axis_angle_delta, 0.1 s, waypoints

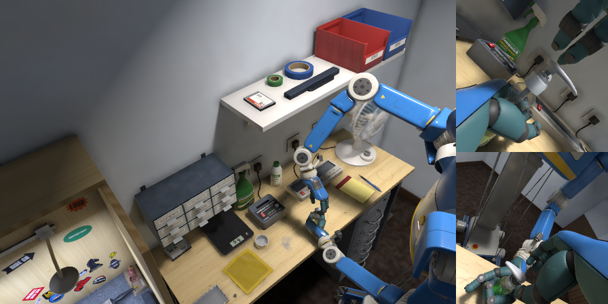R 458 -81 916, 1 0 -100, -78 63 -1, 38, tips 15 20 124, 21 73 125, 4 73 125. L 457 -140 811, 4 -100 -3, -100 -4 8, 0, tips 13 -42 122, 19 -35 76, 5 -33 74. Base. Camera 316 782 1975, 39 -64 -66, -89 -45 -9

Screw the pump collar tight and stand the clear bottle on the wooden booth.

right position: 0.0 0.0 -3.0; rotation: -0.01 0.00 1.00 29.0; gripper: 3.8; thumb: 0.0 0.0 0.0; index: 0.1 0.0 0.0; middle: 0.0 -0.1 0.1
left position: 0.0 0.1 0.0; thumb: 0.0 -0.7 -0.2; index: 0.0 0.1 -0.6; middle: 0.1 -0.1 -0.4
base: 0.0 0.0 0.0
